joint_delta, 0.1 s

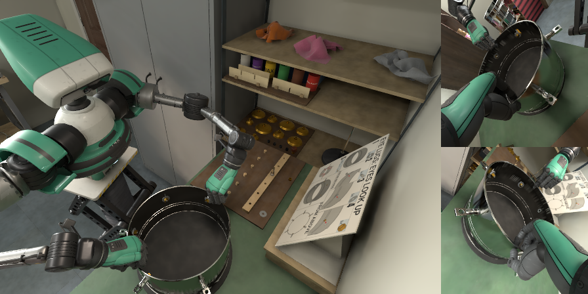R joints 82 103 -80 131 106 -54 -37, 354 -304 141, 12 -9 -99, 54 84 -1, 0, tips 18 38 107, 19 53 109, 7 44 73, -10 40 65, -22 39 59. L joints 82 14 -69 64 106 -85 -78, 511 -42 158, 15 -9 -99, 54 84 1, 0, tips 16 -42 123, 16 -54 125, 6 -44 70, -10 -40 61, -21 -40 55. Torso joints 347. Base. Camera 664 -488 833, -23 70 -68, 95 32 0

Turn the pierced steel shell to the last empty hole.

R500501499500501500499500t501509493i503488492m500499499r500500498l501500498 L502501501501500498501500t504471484i507532481m500500497r500500497l500500499 B500500500
